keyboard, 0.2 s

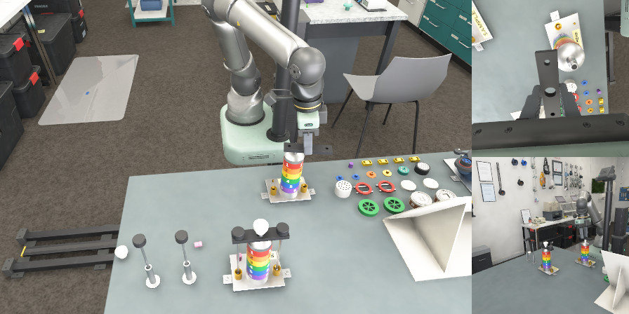R 183 553 665, 14 99 -2, 11 0 99, 27. Camera 789, 0 66 75, 100 0 0

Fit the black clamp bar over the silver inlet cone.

> a5 r5 w10 q7 x27
